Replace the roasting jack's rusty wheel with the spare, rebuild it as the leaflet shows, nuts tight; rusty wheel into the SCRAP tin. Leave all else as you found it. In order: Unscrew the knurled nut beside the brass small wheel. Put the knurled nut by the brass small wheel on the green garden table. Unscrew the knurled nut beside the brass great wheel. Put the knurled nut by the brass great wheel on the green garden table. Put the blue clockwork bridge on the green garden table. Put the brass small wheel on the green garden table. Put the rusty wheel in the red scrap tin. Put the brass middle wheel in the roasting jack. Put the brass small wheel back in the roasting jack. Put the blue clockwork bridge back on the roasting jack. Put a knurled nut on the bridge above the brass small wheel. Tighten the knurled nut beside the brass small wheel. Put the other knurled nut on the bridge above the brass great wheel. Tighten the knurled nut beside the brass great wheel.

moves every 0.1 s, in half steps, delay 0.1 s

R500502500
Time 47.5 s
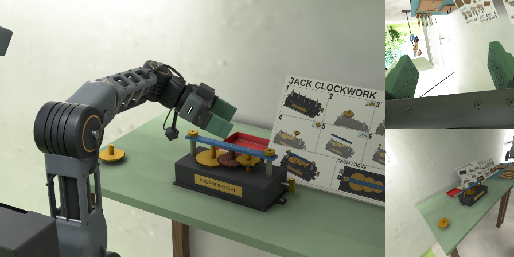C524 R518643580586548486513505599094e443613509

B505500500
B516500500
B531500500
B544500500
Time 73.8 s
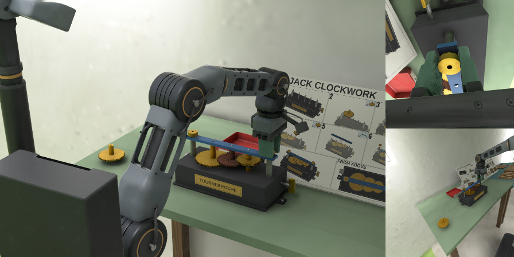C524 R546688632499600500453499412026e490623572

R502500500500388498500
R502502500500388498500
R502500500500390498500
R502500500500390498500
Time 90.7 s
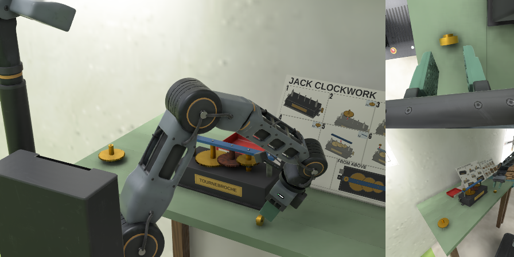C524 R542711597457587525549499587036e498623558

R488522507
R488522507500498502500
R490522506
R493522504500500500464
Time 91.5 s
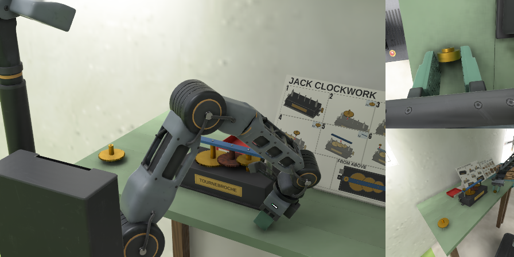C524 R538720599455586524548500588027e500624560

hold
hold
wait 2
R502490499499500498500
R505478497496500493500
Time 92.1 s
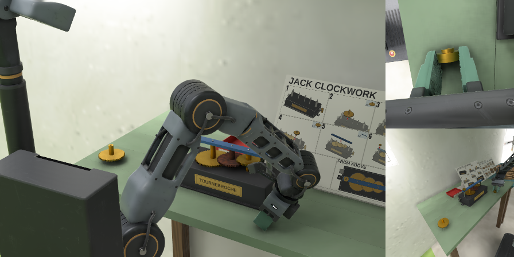C524 R538720599455586524548500588026e500624560

R507478497488500479500
R509488496481502465500
R510496494479502458500
R510498494477500458500
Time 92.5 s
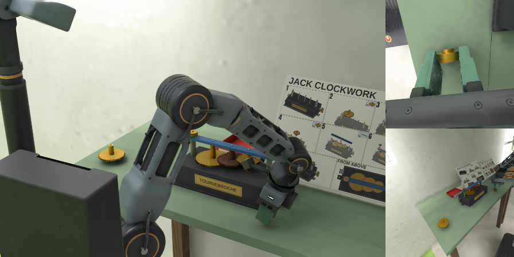C524 R540716598473595515549500587026e493621559

R512498494476500460500
R512498493476502460500
R510498490476502460500
R510500492476500460500
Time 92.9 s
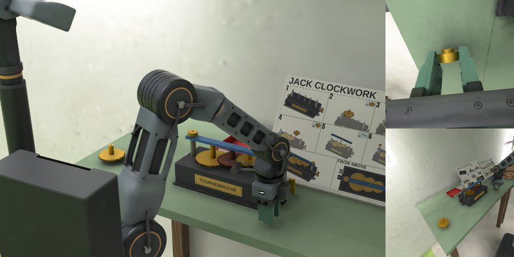C524 R542715596504600498549500587026e484617558

R510502492476500460500
R510502492476502460500
R510502494476502460500
R510504494475502459500
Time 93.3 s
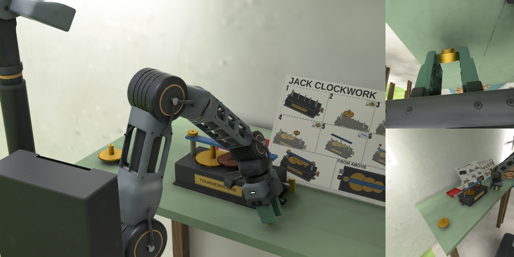C524 R544715594534592481550500587026e480616559

R510504494475500459500
R508502494476500460500
R508502494476500460500
R507502496476500460500
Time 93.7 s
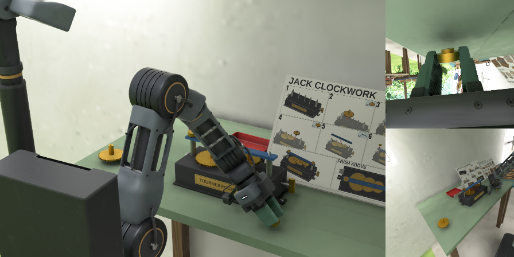C524 R546715593560573466550500587026e480618564

R505506497479502464500
R502512499484502472500
R502516499490500483500
R500518498
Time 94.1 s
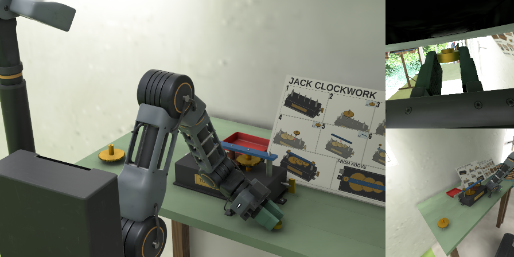C524 R548717592575551457550500587026e483622573

R500514500
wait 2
R500506500
R500504500501500502510
hold
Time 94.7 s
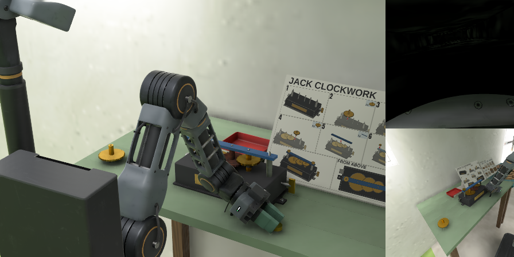C524 R548718592576549457550500587026e485623576

hold
hold
hold
hold
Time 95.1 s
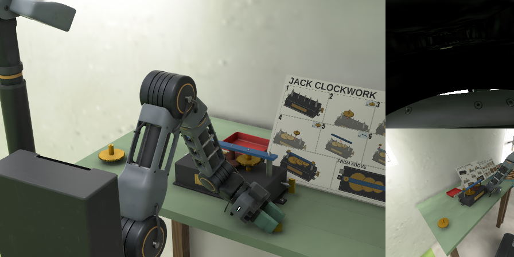C524 R548718593575550457550500587036e484623576

R496500499
R487486505500496500500
R476468517504494499500
R463450535524500495500
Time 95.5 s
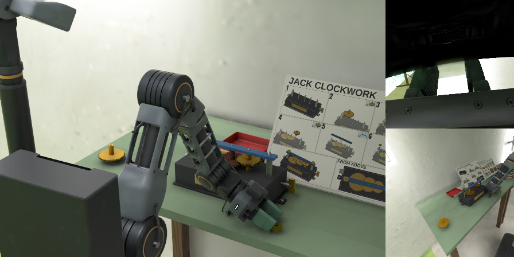C524 R546716593576550459548500588036e483622575

R455444551545510492500
R457450554568526489500
R463462553585540489500
R468470548591550490500
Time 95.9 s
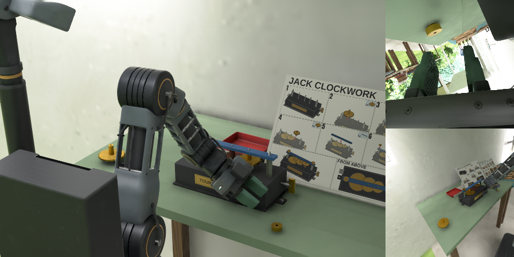C524 R537704603576559471557463574036e474617565

R469474546587556495508
R469476546584560499500
R471478547582562502500
R471478547577566505500
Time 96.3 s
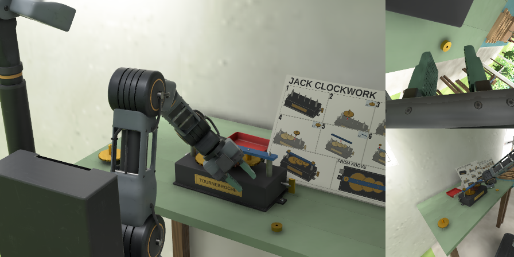C524 R529698614567572483574433508043e469615559

R470478549574568509500
R468478548570572510500
R469478546565574513500
R471480547560576516500
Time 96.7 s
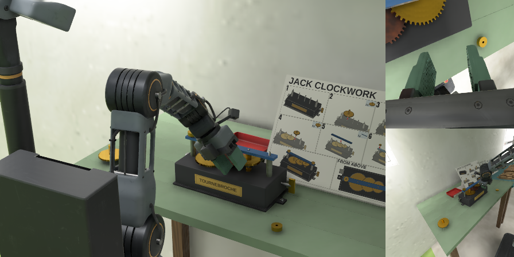C524 R522693624556583493562453437044e468614557

R471482547556580517500
R471482547551582520500
R471482547546584521500
R471482547542586522500
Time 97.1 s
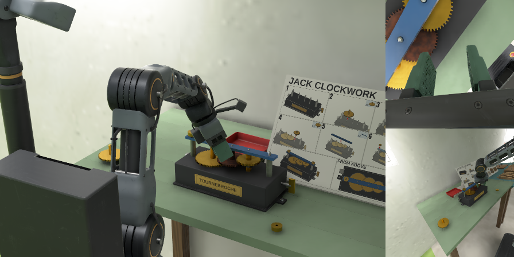C524 R516688634541591499513493401044e469615560

R469484546538588521500
R469486546532590522500
R469486546527590525500
R470486549523592524500
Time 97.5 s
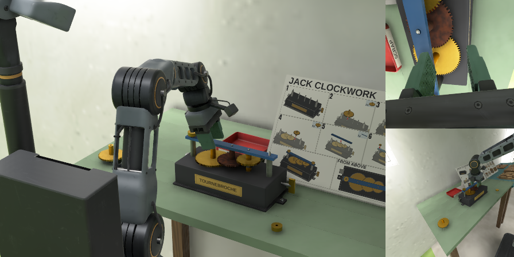C524 R509684644525597501447515416044e470616565

R470486549519592523500
R468488550513594524500
R465490554507590524500
R461498561504572519500
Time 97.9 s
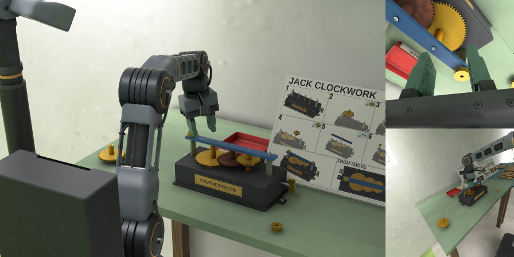C524 R502681655509600501404509473044e472620574

R463508561501550513500
R476514542500528508500
R490516518
R499510504
